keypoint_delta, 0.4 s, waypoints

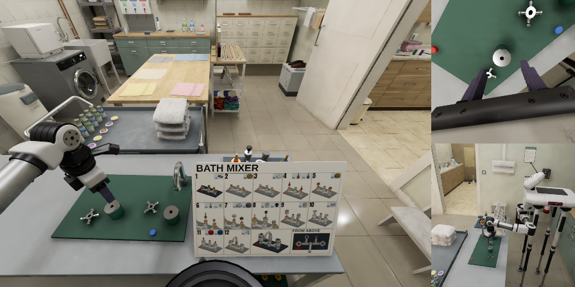R -347 457 288, 1 100 0, 83 -1 -56, 62. Base. Camera 1462, 0 66 75, 100 0 0

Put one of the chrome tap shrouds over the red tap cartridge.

R494595498500500500500501500 B500500500
